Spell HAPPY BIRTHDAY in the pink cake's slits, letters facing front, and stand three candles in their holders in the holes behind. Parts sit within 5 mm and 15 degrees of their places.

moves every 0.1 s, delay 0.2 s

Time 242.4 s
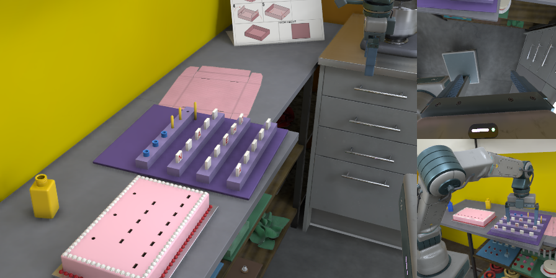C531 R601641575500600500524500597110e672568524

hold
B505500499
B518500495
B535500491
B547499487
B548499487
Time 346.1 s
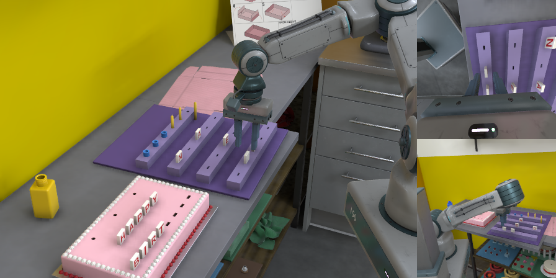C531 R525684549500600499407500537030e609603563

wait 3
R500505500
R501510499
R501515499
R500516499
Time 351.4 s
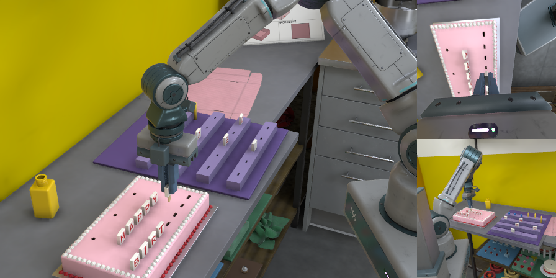C531 R481671482500600500592500462007e553572514

hold
hold
hold
R500510499
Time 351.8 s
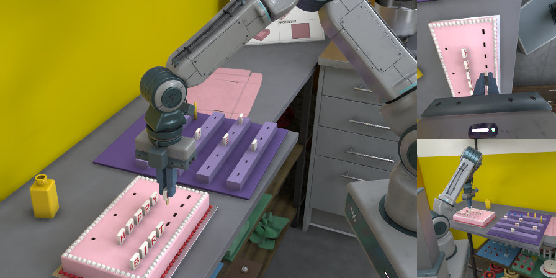C531 R481672482500600500592501461007e552572514

R499521498
R499526498
R499524499500500500500
R501520499
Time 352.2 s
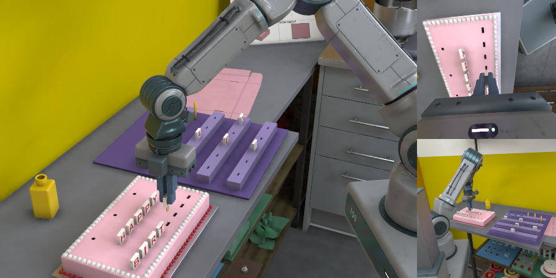C531 R481677481500600500592500461007e550574514

R500516500
R500514500
R500514500
R501514499
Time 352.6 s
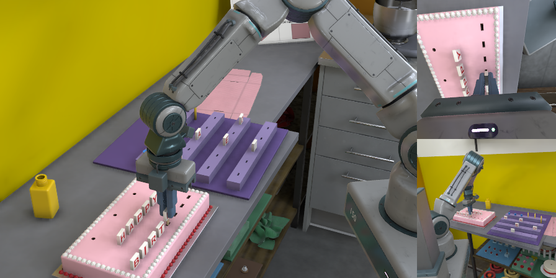C531 R481685481500600500592500461007e547578515

R500511499e495508505
R500506499
hold
hold
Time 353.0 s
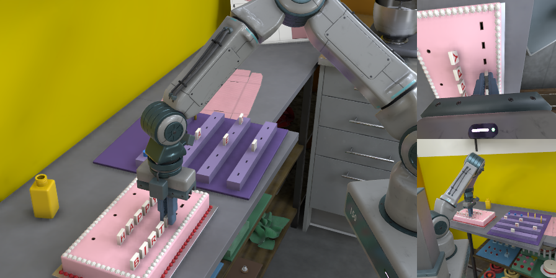C531 R481689481500600501592501461007e545580515

hold
R500502499500500500523
hold
hold
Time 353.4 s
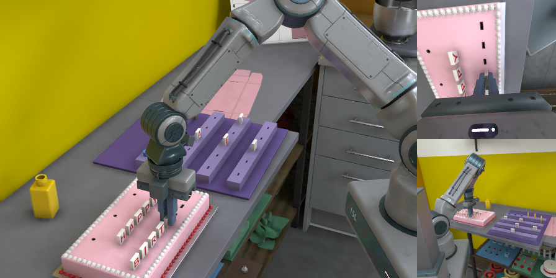C531 R481690481500600501592500461009e544581516

hold
R500498501
R500495500
R500489500
R500479502
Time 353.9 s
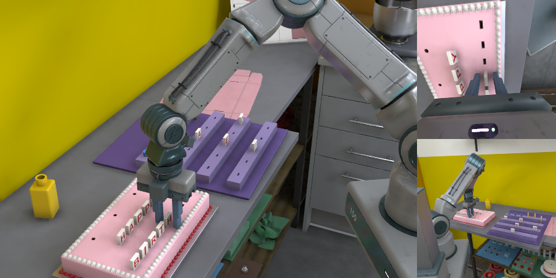C531 R481690481500600501592500461030e544581516

R502472508
R509475524
R516484540
R519493550
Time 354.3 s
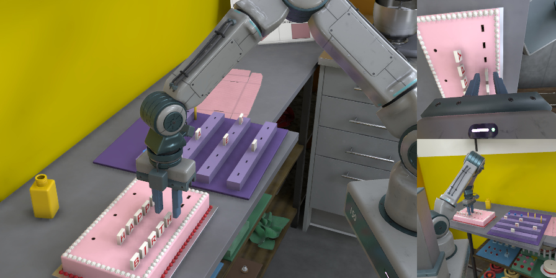C531 R481682482500600501592501461030e548577516

R520498552
R520501552
R520501553
R520502552
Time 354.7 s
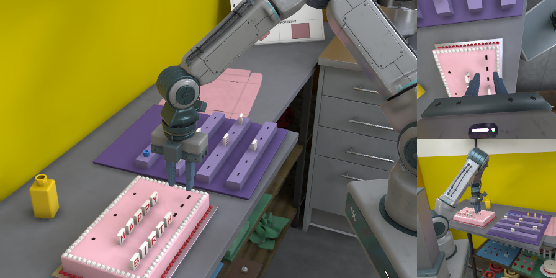C531 R488678500500600500592501461030e559573525

R519502552
R519502552
R520502552
R520502552
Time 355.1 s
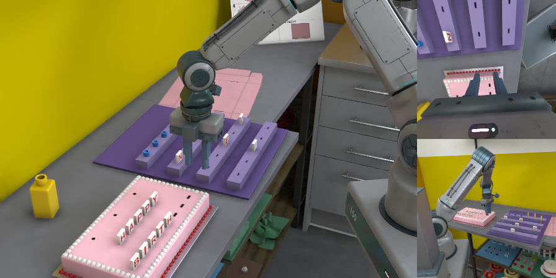C531 R496679522500600500592500461030e570573533

R520502552
R520502552
R520502552500499500500
R519502552
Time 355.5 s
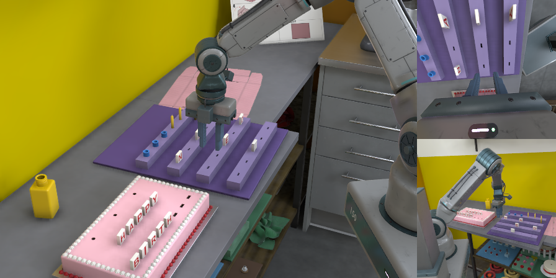C531 R504680544500600500592501461030e579576541

R519502552
R520502551
R520502552
R520503552
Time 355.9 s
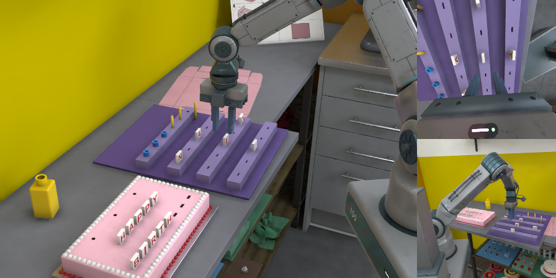C531 R511680565500600500593500462030e588580548

R519503551
R517504545500500500500
R514505537e510523515
R510506526e508521513
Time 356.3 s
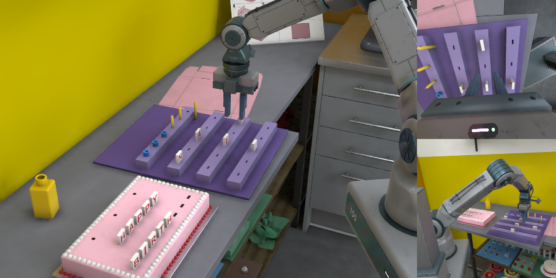C531 R519681587500600500593501462030e593587554

R507507518
R503505509
hold
R500501500
